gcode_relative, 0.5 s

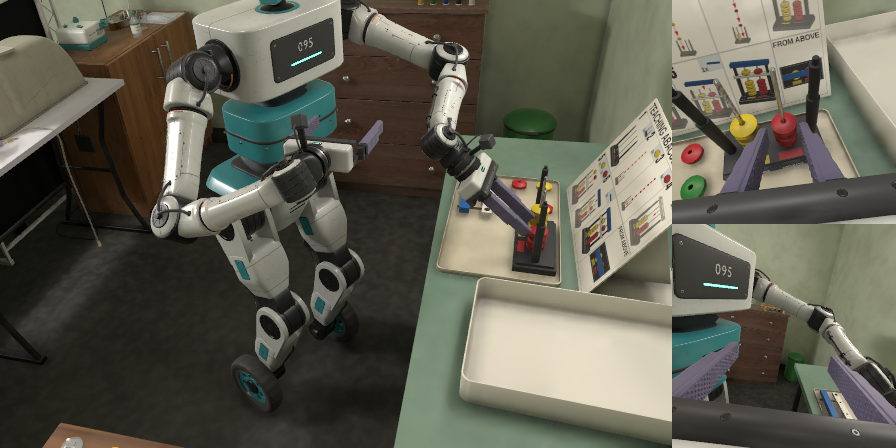R 345 -99 1110, -34 94 -7, 94 35 3, 128. L 674 96 891, 73 24 -64, 32 -95 0, 44. Base. Camera 1070 -919 1645, -56 59 -58, 75 65 -6

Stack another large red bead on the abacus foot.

T2 G91 G1 X-49.8 Y68.2 Z-12.8 A0.9 B-2.5 C2.3 S54.3
